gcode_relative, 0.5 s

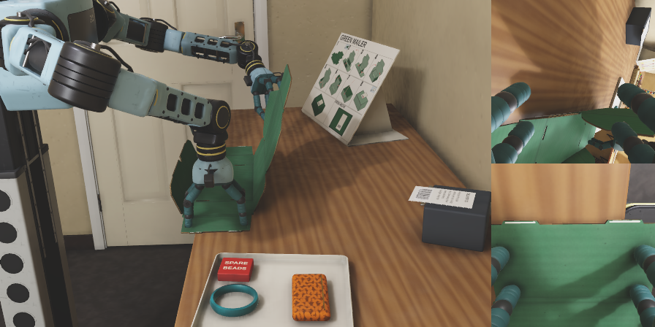R 410 -222 16, 0 0 -100, -100 -1 0, 99, tips 18 -59 131, 19 57 132, -19 58 131, -19 -55 132. L 543 277 124, 34 -77 -54, 29 -46 84, 68, tips 19 43 131, 19 -42 131, -19 -42 131, -19 42 131. Base. Camera 530 -1318 534, -4 94 -34, 100 3 -5

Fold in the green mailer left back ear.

T1 G91 G1 X0.0 Y0.0 Z0.0 A0.0 B0.0 C0.0 S101.2
T2 G91 G1 X-16.0 Y1.3 Z-60.3 A26.8 B11.6 C7.5 S69.9
